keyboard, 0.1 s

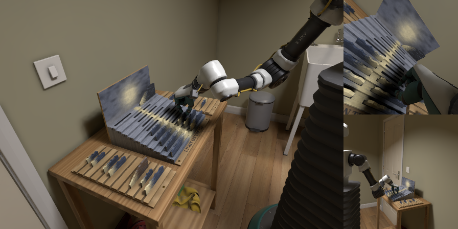R 27 434 742, 1 98 18, -85 -9 52, 4, tips 15 33 125, 15 61 126, 6 43 73, -10 41 65, -22 40 58. Base. Camera 1354, -3 52 86, 100 6 0

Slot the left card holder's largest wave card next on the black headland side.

> a4 r4 s10 k1 e1 j1 x1 little 0 -1 1
